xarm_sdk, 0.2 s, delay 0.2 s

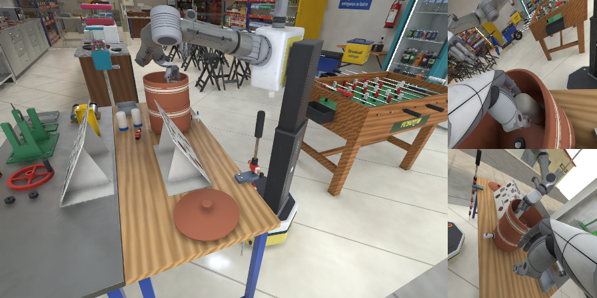R 646 18 1189, 0 0 -100, -27 96 0, 36, tips 14 25 134, 25 77 136, 6 77 136, -11 43 71. L 501 311 1090, 0 0 -100, -6 100 0, 27, tips 14 -23 134, 16 -83 135, 7 -49 68, -11 -46 60. Base. Camera -402 1214 1481, 44 -71 -54, -84 -54 4
right.set_servo_cartesian([645.8, 18.5, 1188.6, -180.0, 0.1, -164.6])
right.set_gripper_position(293)
right.move_thumb(14.3, 24.8, 134.2)
right.move_index(25.3, 76.9, 135.5)
right.move_middle(6.4, 76.6, 135.5)
right.move_ring(-10.7, 43.5, 71.3)
left.set_servo_cartesian([501.4, 310.8, 1089.7, -179.8, 0.1, -176.3])
left.set_gripper_position(222)
left.move_thumb(14.0, -22.5, 134.0)
left.move_index(15.8, -83.0, 135.4)
left.move_middle(6.7, -48.6, 67.6)
left.move_ring(-10.8, -46.5, 60.0)
base.move(0.0, 0.0, 0.0)

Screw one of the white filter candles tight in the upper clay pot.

right.set_servo_cartesian([645.2, 17.9, 1188.9, -180.0, 0.1, -164.6])
right.set_gripper_position(297)
right.move_thumb(14.6, 24.9, 134.3)
right.move_index(25.1, 77.3, 135.0)
right.move_middle(6.5, 76.5, 135.6)
right.move_ring(-10.6, 43.5, 71.4)
left.set_servo_cartesian([501.4, 310.6, 1089.6, -179.9, 0.1, -223.3])
left.set_gripper_position(101)
left.move_thumb(15.7, -47.0, 127.6)
left.move_index(19.4, -55.6, 129.2)
left.move_middle(6.7, -48.6, 67.9)
left.move_ring(-10.8, -46.3, 60.2)
base.move(-0.1, 0.0, 0.0)
